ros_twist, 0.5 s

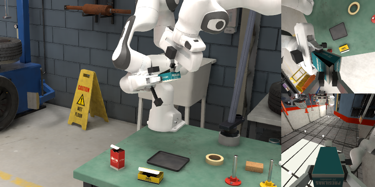R 424 -104 1178, 24 92 32, -97 25 0, 46. L 436 -55 1233, -9 -33 -94, 24 91 -35, 14. Camera 1604 707 1525, -75 -59 -28, -63 78 3

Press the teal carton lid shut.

right_twist: {linear: {x: 0.000, y: 0.000, z: 0.000}, angular: {x: 0.00, y: 0.00, z: 0.00}}
right_gripper: {position: 0.036}
left_twist: {linear: {x: 0.004, y: 0.019, z: -0.018}, angular: {x: 0.00, y: 0.00, z: 0.00}}
left_gripper: {position: 0.014}
